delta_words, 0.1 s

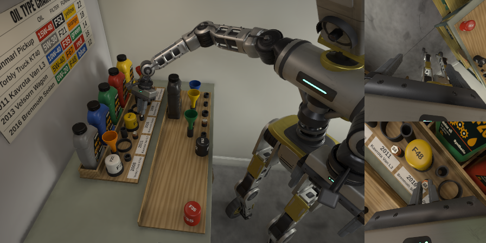R -194 746 848, -21 94 -28, -80 0 60, 15. L 277 457 232, 0 100 0, -50 0 86, 110. Base. Camera 812, 0 69 72, 100 0 0

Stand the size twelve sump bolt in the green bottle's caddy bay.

R right 1 down 13 tipaway 0 close 14 L right 0 B500500500
